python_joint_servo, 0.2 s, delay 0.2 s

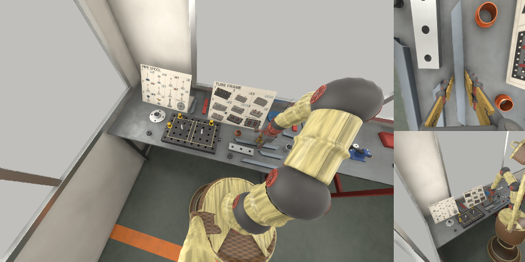R joints 28 15 39 102 0 25 71, 451 -220 25, -1 1 -100, 99 -16 -1, 31. Torso joints 237. Base. Camera 43 193 891, 49 4 -87, 7 -100 0
arm.servo_j([0.485, 0.260, 0.678, 1.772, 0.005, 0.437, 1.237])
arm.gripper.move(0.031)
torso.move(0.237)
base.move(0.000, 0.000, 0.000)

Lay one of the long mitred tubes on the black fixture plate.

arm.gripper.move(0.013)
